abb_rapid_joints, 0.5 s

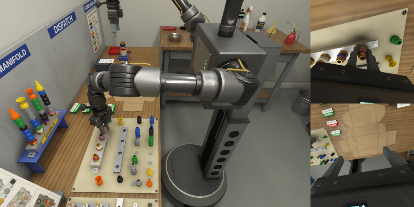R joints 141 20 -136 81 -78 50 136, 556 -288 395, 0 0 -100, 0 -100 0, 110. L joints 99 8 -126 74 -58 18 -49, 603 136 45, 0 0 -100, -47 -88 0, 24. Torso joints 755. Base. Camera 379 734 726, -4 -76 -65, -100 4 2
T_ROB_R: MoveAbsJ [141.3,20.0,-135.8,80.5,-77.6,50.0,136.1], vmax, fine, tool0;
T_ROB_R: g_MoveTo 110.0;
T_ROB_L: MoveAbsJ [99.1,7.5,-126.4,74.0,-58.3,18.0,-49.2], vmax, fine, tool0;
T_ROB_L: g_MoveTo 23.6;
Set_torso [755.2];
Set_base [0.0,0.0,0.0];

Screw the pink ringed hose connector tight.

T_ROB_R: MoveAbsJ [141.1,20.1,-135.7,80.6,-77.6,49.9,136.2], vmax, fine, tool0;
T_ROB_L: MoveAbsJ [99.7,7.0,-128.2,73.9,-56.5,19.3,-121.6], vmax, fine, tool0;
T_ROB_L: g_MoveTo 14.9;
Set_torso [756.2];
